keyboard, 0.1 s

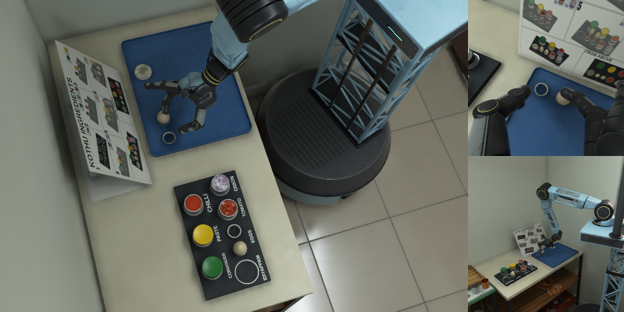R -92 1596 733, -57 73 -38, -61 -6 79, 56, tips 0 -41 176, 30 126 156, 0 39 178, -30 126 155. Camera 1702, 5 93 36, 100 -6 0

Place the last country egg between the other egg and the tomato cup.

> a8 f4 w13 q2 j1
